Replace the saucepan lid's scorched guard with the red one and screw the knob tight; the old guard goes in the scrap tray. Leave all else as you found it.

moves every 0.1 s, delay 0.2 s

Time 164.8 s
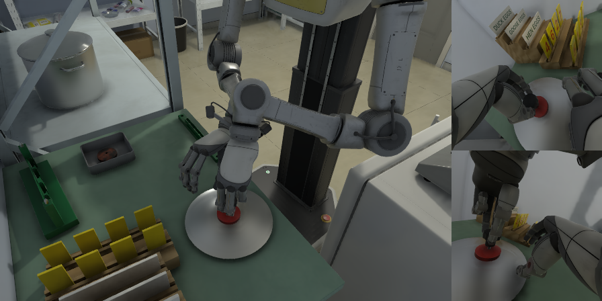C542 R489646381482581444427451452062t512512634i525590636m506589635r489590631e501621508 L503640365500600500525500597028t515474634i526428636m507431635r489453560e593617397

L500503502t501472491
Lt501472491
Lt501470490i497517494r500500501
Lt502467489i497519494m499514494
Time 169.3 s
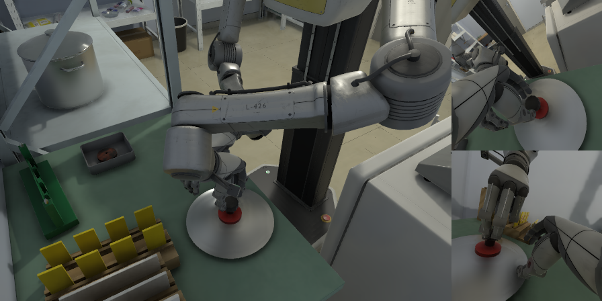C542 R489648382484581444427452452062t512512634i525590636m506589635r489590631e502622509 L503638366501600499466499406041t514480634i526421636m507423635r489454562e573558349

Rt498489499 L500499500500442501500t500498500r500501504e553496496
L500499500500443501500r500500503
Rt498490500 L500499500500447502500
L501499502500452502500e538503504
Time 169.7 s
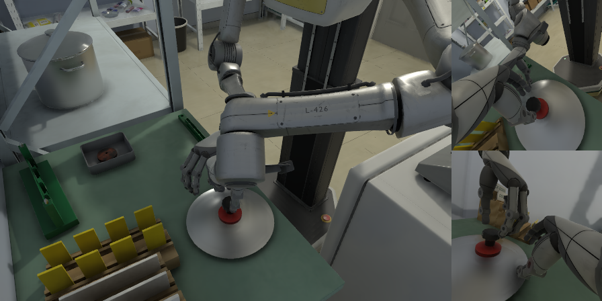C542 R489648382484581444427452452062t512512633i525590636m506589635r489590631e502622509 L503637366502600499549498413047t513481634i526417636m507418635r489457570e594554346

Rt499492500 L500499504500454502500e540532515
Rt499492499 L500499503500452502500e539556527
L501500501499449501500
L501500501498446501500
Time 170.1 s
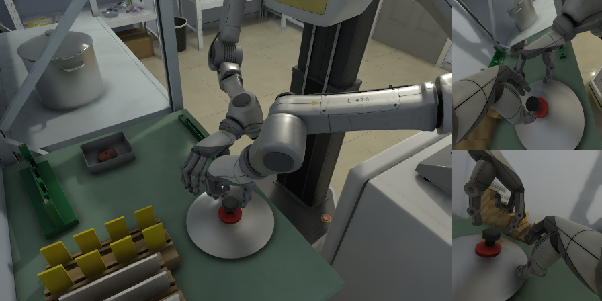C542 R489648382484581444427452452061t512512634i525590636m506589635r489590631e502622509 L503637366502600501594498466047t513481634i526417636m507418635r489456571e611565352

Rt499492500 L500500501498443501500
Rt499493500 L500499500498441501500
Rt499494500 L500500501498441500500
L500504502498446500500
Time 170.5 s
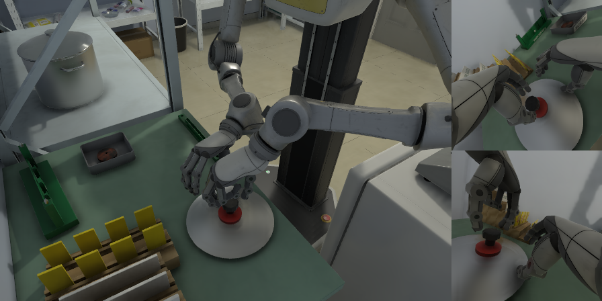C542 R489648382484581444427452452061t512512633i525590636m506589635r489590631e502621509 L503637365501600501590499544047t513481634i526417636m507418635r489456571e612591368

Rt499494500 L500508502498454500500
Rt499495500 L501510502498467499500
L501509502498479499500
L500505501499490499500e489505506
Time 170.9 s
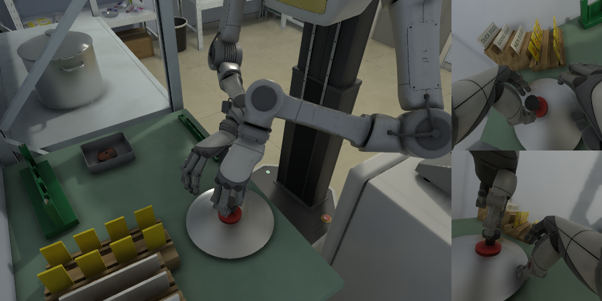C542 R489648382484581444427452452061t512513633i525590636m506589635r489590631e502621509 L503640365499600501538499593047t513481634i526417636m507418635r489456571e599608383

Rt499495501 L500501501e495500499
hold
hold
L500499501t500498500i500503499m500502500
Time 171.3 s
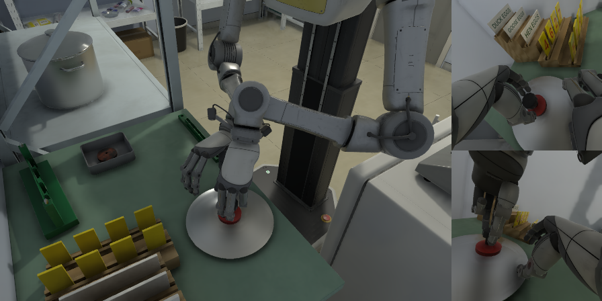C542 R489648382483581444427452452060t513514633i525590636m506589635r489590631e502622509 L503642365500600500525500597047t513481634i526417636m507418635r489456571e597610385

L500500500t501495500i500506499m500505500
hold
Rt499493500 Lt501496500i500504500m500505500
Lt500497500i500504500m500505500
Lt500497500m500505500
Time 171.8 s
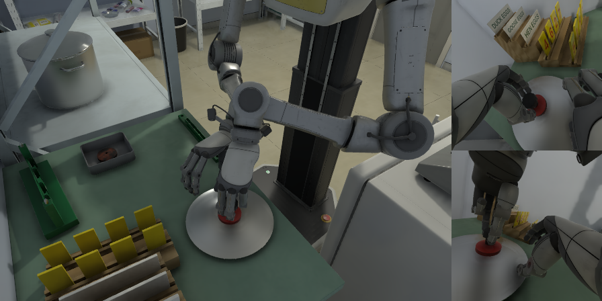C542 R489648382483581444427452452059t513514634i525590636m506589635r489590631e502622509 L503642365500600500526500597037t514476634i526423635m507423635r489456571e597610385

Rt499492500 Lt500497500i500499500m500505500
Lt501496500m500499500
L500500502499502500500t500492498i499504499m500504498r500500499
L500500501499507500500t501485497i499509499m499508497r500500497
Rt499492501 L500500501500516500500t501487497
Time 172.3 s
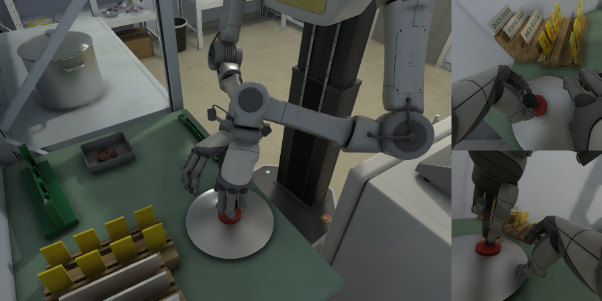C542 R489648382483581444427452452059t513514633i525590636m506589635r489590631e502622509 L503642365500600500526500597032t515473634i526424635m507426636r489456571e597609385

Rt499491501 L500500501500526500500t501485496i499508498m500509497r500500497
L499500501501538500500t501483495i499509498r500500497e531471470
L499501501501549500500t501480494i499510497m500510496r500500497
Rt498490500 L499500501501553500500t501478493i499511497m500511496r500500497
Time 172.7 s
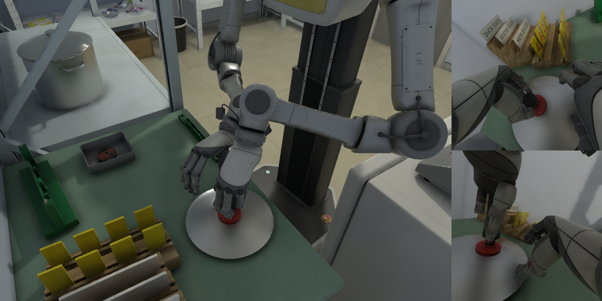C542 R489648382483581444427452452059t513514634i525590636m506589635r489590631e502622509 L503642365500600499552501585029t515472634i526426635m506428635r489456567e606602377

L499500502501552500500t501477493r500499497
Rt498490499 L499500502501548500500t501477493r500499497
L499500503502544501500t501477493r500499497e497445465
Rt498490499 L499500503502540500500t501477493r500499498
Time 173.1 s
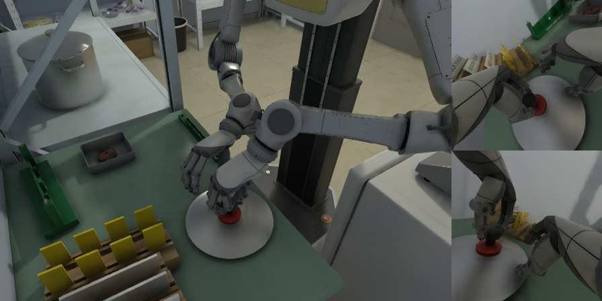C542 R489648382483581444427452452060t512513634i525590636m506589635r489590631e502622509 L503642365501600499597499526029t515472634i526426635m507428635r489456563e614582361

L499500502501538500500t501477493r500499499
L500500502501537500500t501477493r500498499
L500500501501536500500t501476493
Rt499492500 L500500501501534499500t501477493e469480490
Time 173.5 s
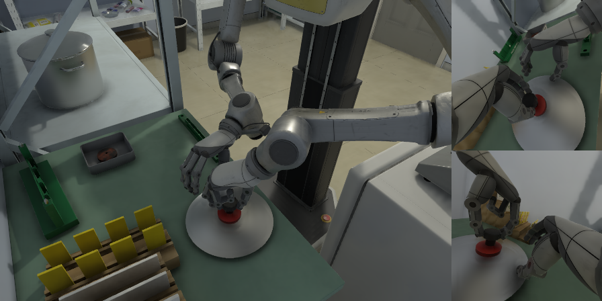C542 R489648382484581444427452452062t512512633i525590636m506589635r489590631e502622509 L503642365500600499595499468029t515472634i526426635m507428635r489454561e606560349

L500500502501533499500t501477493
L500500503501536499500t501477493
Rt499493500 L500500503500541499500t501477493
L500500503500547499500t501477493
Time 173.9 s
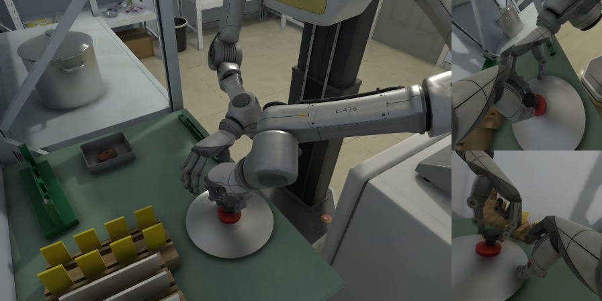C542 R489648382484581444427452452062t512512634i525590636m506589635r489590631e502622509 L503642365500600499568500426029t515472634i526426635m507428635r489453560e595555347

L500500503500552499500t501477493
L500500503500554499500t501477493e448507508
L501500503500556498500t501477493
Rt499494501 L501500503500556498500t501477493
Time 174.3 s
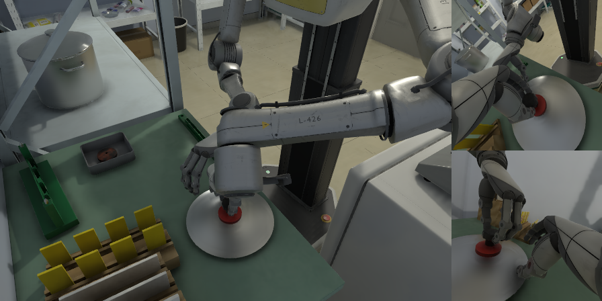C542 R489648382484581444427452452061t512512633i525590636m506589635r489590631e502622509 L502643365499600500504500400029t515472634i526426635m507428635r489453560e577558349

L501500502499555498500t501477493e456500512
L501500501499555499500t501477493
L501500501499552499500t501477493
L501500501499533499500t501477493
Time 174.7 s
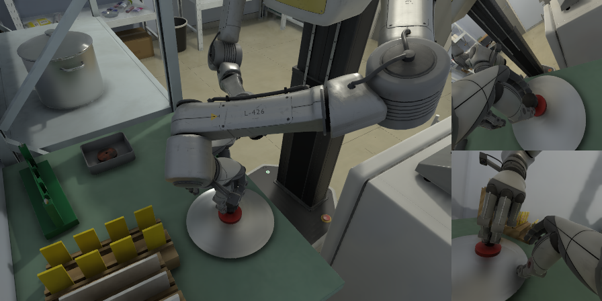C542 R489648382484581444427452452061t512513634i525590636m506589635r489590631e502622509 L503643366499600500431500428029t515472634i526426635m507428635r489453560e560558353

Lt501477493
Rt499492499 Lt501477493
L500500501499500499500t501477493
Lt501477493
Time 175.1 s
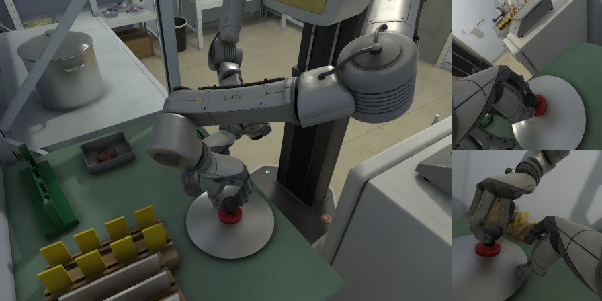C542 R489648382484581444427452452060t512514634i525590636m506589635r489590631e502622509 L503643366500600501408500460029t515472634i526426635m507428635r489453560e557558354

Rt499491500 Lt501477493
Lt500482495i498508498m500508497
L501499501500498500500t500494499i499503500m500503500
L502498502500495500500t500501500i500499500m500499500
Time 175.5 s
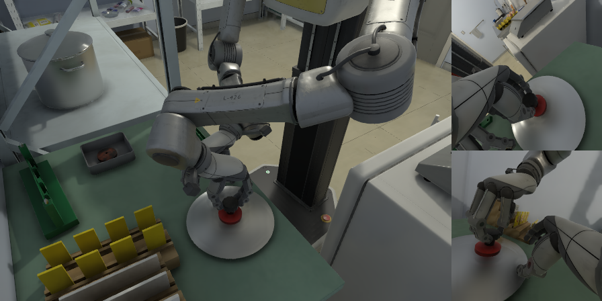C542 R489648382483581444427452452060t512513634i525590636m506589635r489590631e502622509 L503643366500600500408500460029t515472634i526426635m507428635r489453560e556558354

L502498502500488500500e503498498
L501498502500479500500i500499500
L501493501499465500500t500499500i500499500m500499500
L501489501499454500500t500501500i500497500m500497500
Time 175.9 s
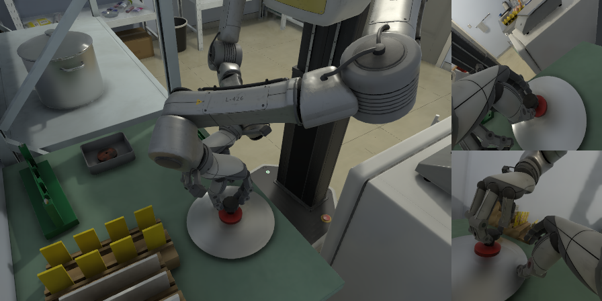C542 R489648382484581444427452452061t512513634i525590636m506589635r489590631e502622509 L503642366500600500420500439033t514475634i526425635m507427635r489453560e558558353

L501488501500446501500t499505500i500493500m500492500r500502503e537495488
L501489501501443501500t499506499m500492500r500503507e545494488
L500493500501441501500t499504500i500497500r500503507e550495490
L499497500500441501500r500501506e550494492
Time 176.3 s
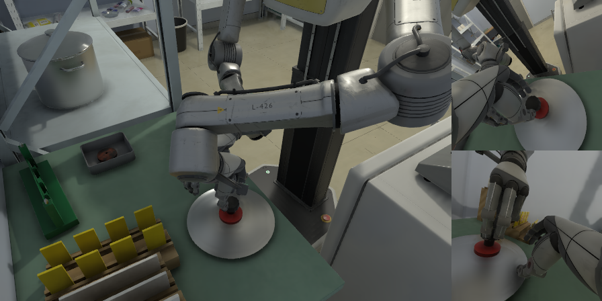C542 R489648382484581444427452452061t512513634i525590636m506589635r489590631e502621509 L503638366501600499477499403044t514479634i526419635m507420635r489455564e573556348

L500498499500441501500r500500504
L500499499500442501500r500500503
L500499499500447502500
L500499501500453502500e538506505
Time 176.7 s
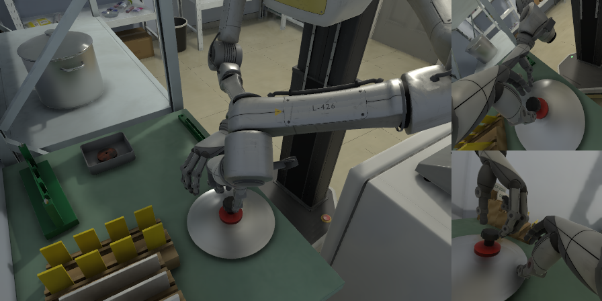C542 R489648382484581444427452452061t512513634i525590636m506589635r489590631e502622509 L503638365502600499558498419047t513481634i526418635m507418635r489456570e594552346

L500498503500455502500e542533515
L500498503500453502500e540553524
L501499501499450502500
L500500501498447502500
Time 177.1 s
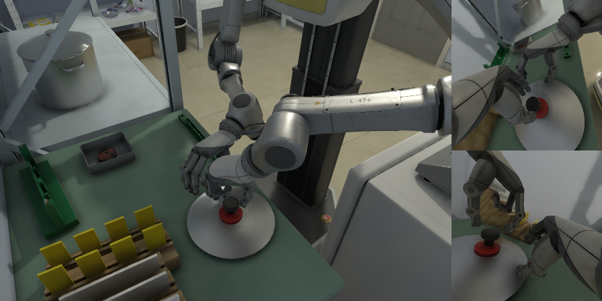C542 R489648382484581444427452452061t512513634i525590636m506589635r489590631e502622509 L503637366502600501597498474047t513481634i526418635m507418635r489456571e610563351

L500500501498443501500
Rt498491500 L500499500498441501500
L500499500498442501500
L501504501498446500500
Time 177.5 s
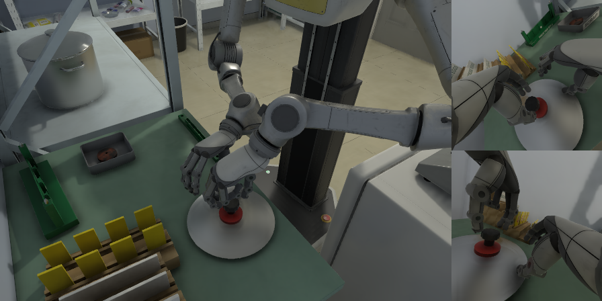C542 R489648382483581444427452452061t512513634i525590636m506589635r489590631e502622509 L503637366501600501586499552047t513481634i526418635m507418635r489456571e613589366

L501508501498453499500
L501510501498465499500e469526526
L500510501499478499500e479514516
L501506501499489499500e489507508
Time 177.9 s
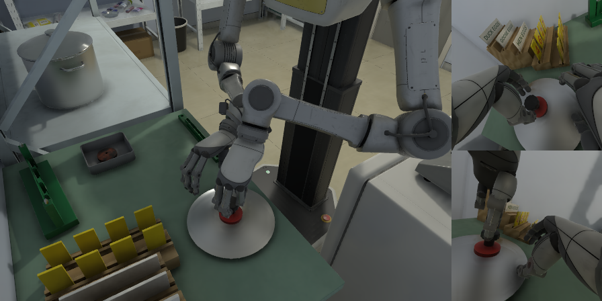C542 R489648382484581444427452452061t512513634i525590636m506589635r489590631e502622509 L504640365500600500535500594047t513481634i526418635m507418635r489456571e600606381

hold
L500499501499499500500
hold
hold
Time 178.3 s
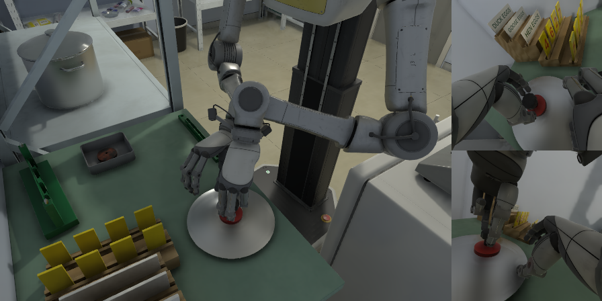C542 R489648382483581444427452452061t512513634i525590636m506589635r489590631e502622509 L504642365500600500525500597047t513481634i526418635m507418635r489456571e597608383

L500500501t500498500i500501500m500501500
L501500500t501495500i500504500m500504500
hold
Lt501496500i500504500m500504500
Lt501496500i500504500m500504500
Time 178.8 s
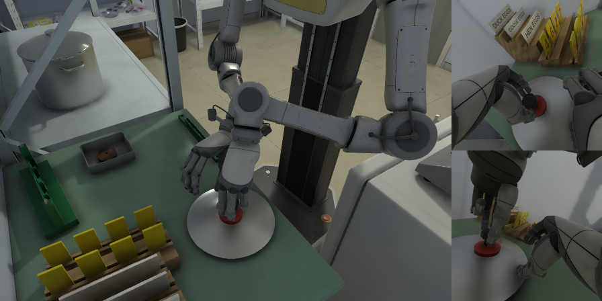C542 R489648382484581444427452452061t512513634i525590636m506589635r489590631e502622509 L504642365500600500525500597040t514477634i526421635m507421635r489456571e597608383

Li500504500m500504500
L500500501t500499500i500504500m500504500
L500500501500501500500t500501500i500504500m500504500
L500500501500503500500i499499500m500504500
L500500502500507500500t501493499i499502500m500501500
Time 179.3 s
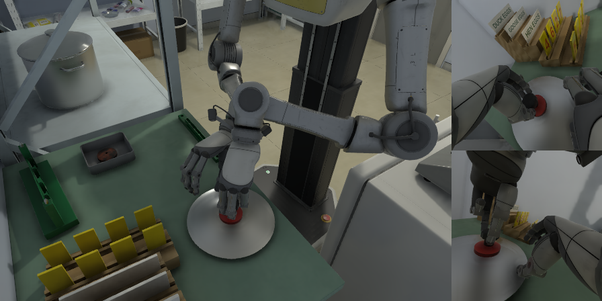C542 R489648382483581444427452452061t512513634i525590636m506589635r489590631e502622509 L504642365500600499525500597033t514475634i526426635m507426635r489456571e597608383

L500500502500516500500t502483496i499506498m500504498r500500498
L499500501500526500500t502481495i499509498m500506497r500500497
L499500501501538500500t501482495i499510497m499508497r500500497e530470471
L498500501501548500500t501480495i499511497m499509497r500500497
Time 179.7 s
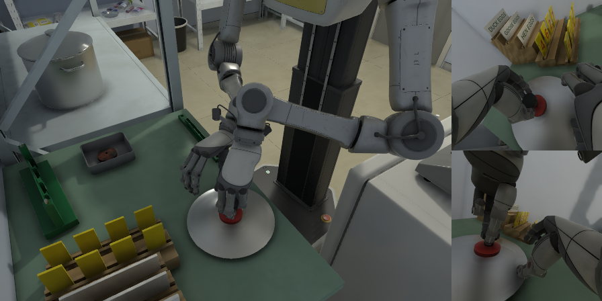C542 R489648382484581444427452452061t512513634i525590636m506589635r489590631e502622509 L504642365500600499541500591030t515473634i526426635m507427635r489456570e603604379

L498500501501553500500t501478494i499512497m500510497r500500497
L499500502501553501500t502476493i498512497r500500497e519445462
L499500502501549501500t501476493r500499497
L499500502502543500500t501476493r500499497
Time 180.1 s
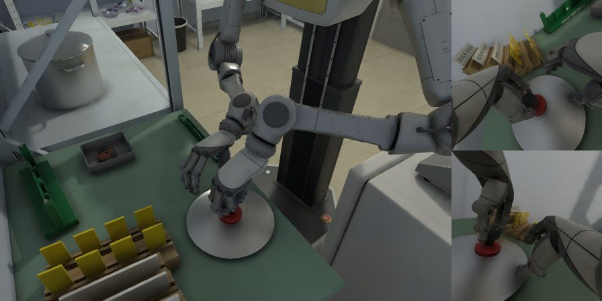C542 R489648382483581444427452452061t512512634i525590636m506589635r489590631e502622509 L503643365501600499590499543029t515473634i526427635m507428634r489456566e614585363

L499500502502540500500t501476493r500499497
L499500502501538500500t501476493i499512497
L499500502501536500500t501476493r500499498
L499500501501535500500t501476493
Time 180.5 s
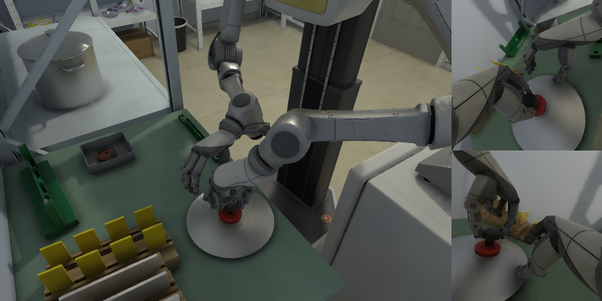C542 R489648382484581444427452452062t512512634i525590636m506589635r489590631e502622509 L503643365501600499598499481029t515473634i525427635m507428634r489455562e609563350

L500500501501534499500t501476493r500498499e470480491
L500500502500533499500t501476493
L500500503501536499500t501476493
L500500503501540499500t501476493
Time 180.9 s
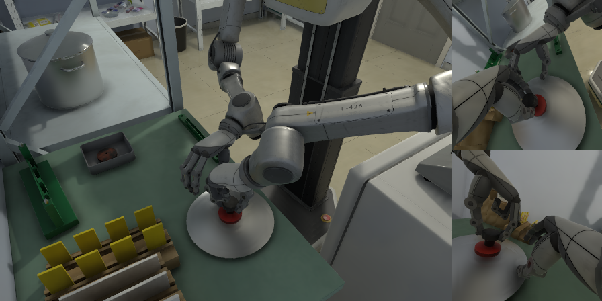C542 R489648382484581444427452452062t512512634i525590636m506589635r489590631e502621509 L503643365500600499577499436029t515473634i526427635m507428635r489453560e597553346

Rt499493500 L499500503501546499500t501476493
L499500503500552499500t501476493e451510506
L500500503500555499500t500476493
L500500503500556498500t500476493
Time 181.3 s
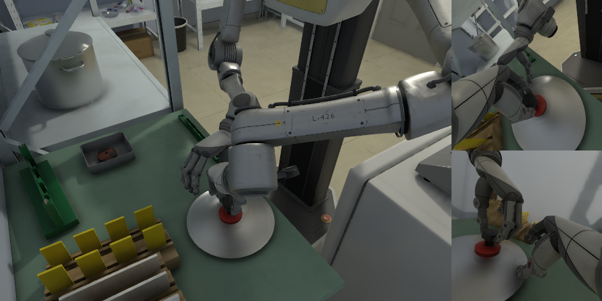C542 R489648382484581444427452452061t512512634i525590636m506589635r489590631e502621509 L503643365499600500516500401029t515473634i526427635m507428635r489453560e582556347

L500500503499557498500t500476493e449503512
L500500502499556499500t500476493
L501500502499556499500t500476493
L501500501499553498500t500476493e469498511
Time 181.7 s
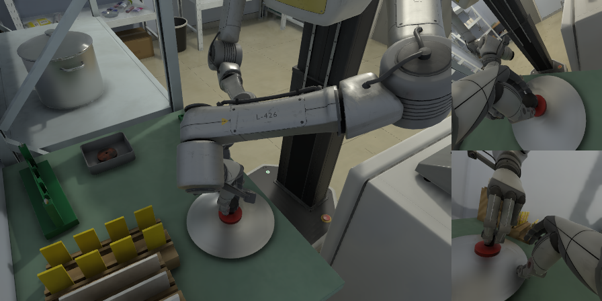C542 R489648382484581444427452452061t512512634i525590636m506589635r489590631e502622509 L503643366499600500447500415029t515473634i526427635m507428635r489453560e563557351

L500500501499533498500t500476493
L500500501499513499500t500476493
Lt500477493m499510496
Lt500477493
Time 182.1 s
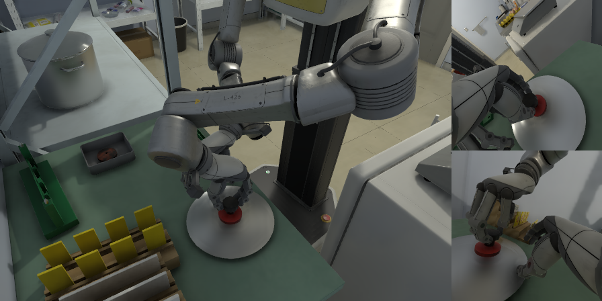C542 R489648382484581444427452452061t512512634i525590636m506589635r489590631e502621509 L503643366500600501408500460029t515473634i526427635m507428635r489453560e556556354

Lt499485496i499508498m500506498
L500499502499498500500t500495499i500503500m501502500
L501498502499495500500t500501500i500499500m501500500
L501498502500487500500m500499500
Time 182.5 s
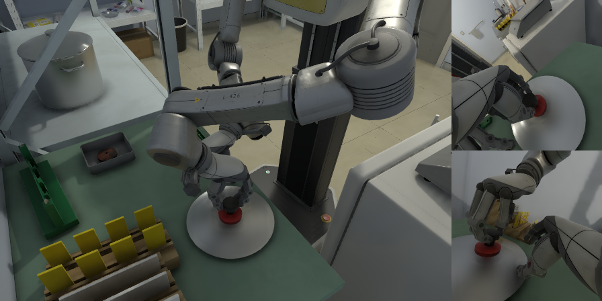C542 R489648382484581444427452452061t512512634i525590636m506589635r489590631e502621509 L503643366500600500409500460030t515473634i526426635m507428635r489453560e556556354

L501498502500478500500i500499500
L501494501500465500500t500499500i500499500m500498500
L501489501500454500500t500502500i500497500m500497500e526496490
L501487501500446500500t499505500i500493500m500492500r500502503e536492487
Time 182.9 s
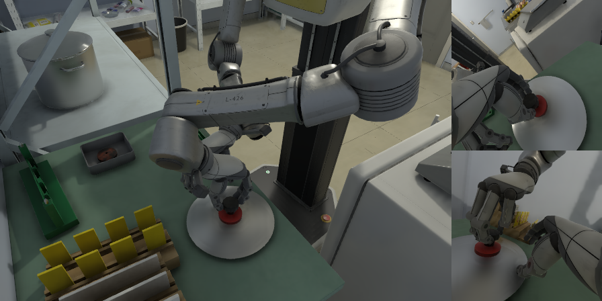C542 R489648382484581444427452452061t512512634i525590636m506589635r489590631e502621509 L503642366500600500421500439033t514476634i526425635m507427635r489453560e560557352

L501489501500443501500t499506499r500503507e544494487
L500493500500442501500t499503500m500495500r500503507e550496490
L500497500501441501500r500501506e552496493
Rt499493500 L500499500501441501500r500500504
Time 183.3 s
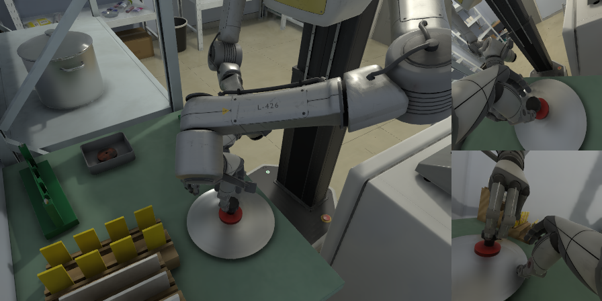C542 R489648382484581444427452452061t512513634i525590636m506589635r489590631e502622509 L503638366501600499487499401046t513481634i526418635m507419635r489456565e578554347

L500499499500442501500r500500503e546487496
L501499500499448501500
L501499501500455502500e534498502
Rt499492500 L500499503500458502500e539527511
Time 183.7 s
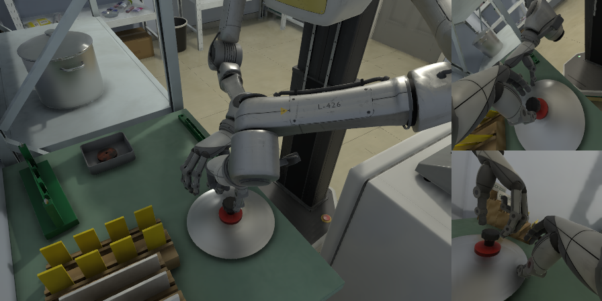C542 R489648382484581444427452452060t512513634i525590636m506589635r489590631e502622509 L503638365502600499566498425047t513481634i526418635m507418635r489456570e597549345

L500499503500456502500e542554522
L501500502499452502500
L501500500498448501500
L500499500498444501500
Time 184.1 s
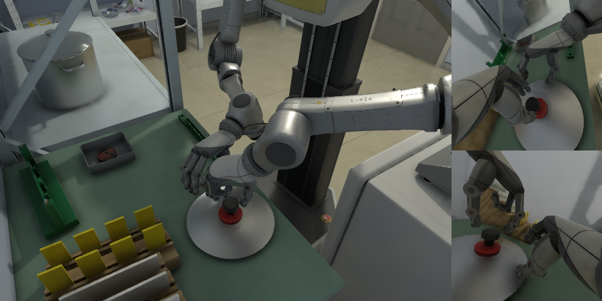C542 R489648382484581444427452452060t512513634i525590636m506589635r489590631e502622509 L503638366502600501598498479047t513481634i526418635m507418635r489456571e612566352

L499499501498441501500
L500500501498441501500
Rt499491500 L501503501498445500500
L501507501498451500500e463542534
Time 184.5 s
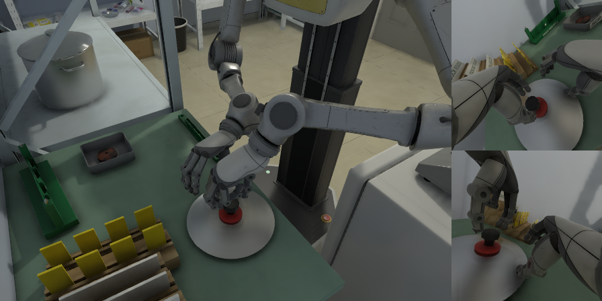C542 R489648382483581444427452452060t512513634i525590636m506589635r489590631e502622509 L503638366501600501582499557047t513481634i526418635m507418635r489456571e610592368

L500509502498463499500
L500510501498475499500
L501507501498487499500
L501502501499495499500
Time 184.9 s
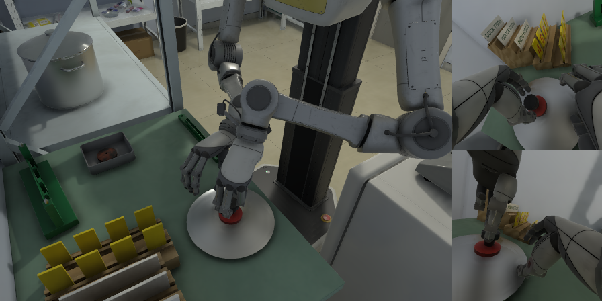C542 R489648382484581444427452452060t512513634i525590636m506589635r489590631e502622509 L504641366500600501533499595047t513481634i526418635m507418635r489456571e598606380

hold
hold
L500500500t500499500i500501500
L500500499t501495500i500504500m500504500
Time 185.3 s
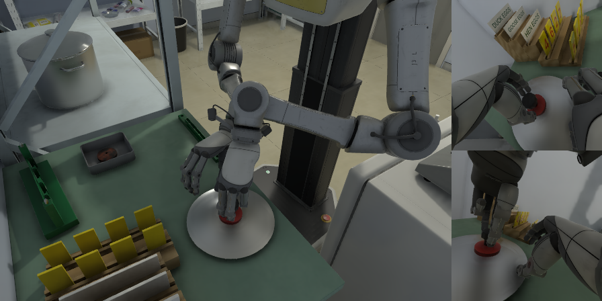C542 R489648382483581444427452452060t512513634i525590636m506589635r489590631e502622509 L504642366500600500525500597047t513481634i526418635m507418635r489456571e597607381

Li500505500
Rt498491500 Lt501495500i500505500m500504500
Lt501496500i500505500m500504500
L500500501t501496500i500505500m500504500
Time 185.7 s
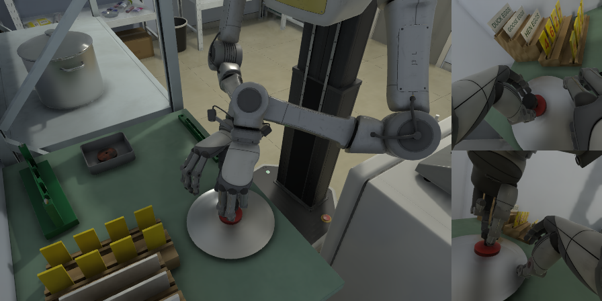C542 R489648382483581444427452452060t512513634i525590636m506589635r489590631e502622509 L504642365500600500525500597038t514477634i526422635m507422635r489456571e597607381

Rt498490500 Lt500499500i500505500m500504500
Lt500501500i499500500m500504500
L500500501500503500500m500504501
L500500501500507500500t500495499i499504499m500501500
